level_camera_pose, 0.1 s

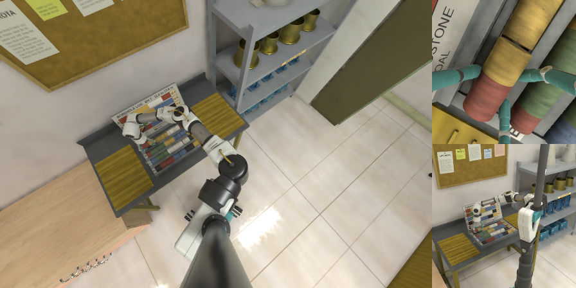R -502 1130 443, -4 100 8, 59 9 -80, 46, tips 0 -37 199, 22 13 198, -22 13 198. Base. Head -57 68. Camera 1182, 0 93 37, 100 0 0
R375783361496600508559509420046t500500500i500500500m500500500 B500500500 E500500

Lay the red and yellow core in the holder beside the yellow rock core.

R374785361496600509559510420031t500523496i496484497m504484497
